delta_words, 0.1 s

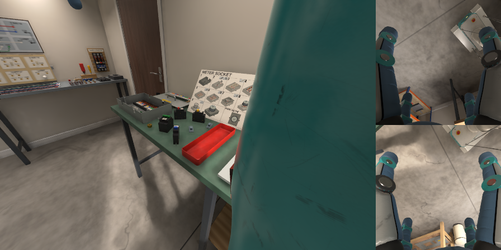R -205 -68 190, 0 100 0, -50 0 -87, 126, tips 0 -73 123, 72 0 123, 0 72 123, -72 0 123. L -470 -80 -70, 0 100 0, 50 0 87, 126, tips 0 73 123, 73 0 123, 0 -73 123, -73 0 123. Base. Head -60 30. Camera 366, 0 50 87, 100 0 0

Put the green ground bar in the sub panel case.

R right 2 up 1 near 1 tipaway 0t500500500m500500500r500500500 L right 2 up 1 tipaway 0 B441502485
